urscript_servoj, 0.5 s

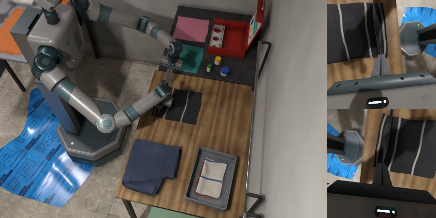R joints 60 24 -59 82 75 -98 -39, 638 -110 882, -16 21 -96, 99 0 -16, 2. L joints 58 23 -56 81 73 -100 -41, 641 112 882, -16 -21 -96, -99 0 16, 2. Torso joints 760. Base. Camera 923 -1089 2436, -14 53 -84, 97 22 -2
servoj([1.0420, 0.4239, -1.0380, 1.4288, 1.3066, -1.7056, -0.6868]) # right
rq_move(251) # right
servoj([1.0179, 0.4037, -0.9812, 1.4089, 1.2709, -1.7457, -0.7165]) # left
rq_move(251) # left
set_torso([0.760])
set_base([0.000, 0.000, 0.0000])

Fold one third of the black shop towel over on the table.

servoj([1.0887, 0.3011, -1.0624, 1.0522, 1.3177, -1.6980, -0.8986]) # right
rq_move(255) # right
servoj([1.0788, 0.2686, -1.0080, 1.0055, 1.2739, -1.7202, -0.9357]) # left
rq_move(254) # left
set_base([0.000, 0.000, 0.0001])
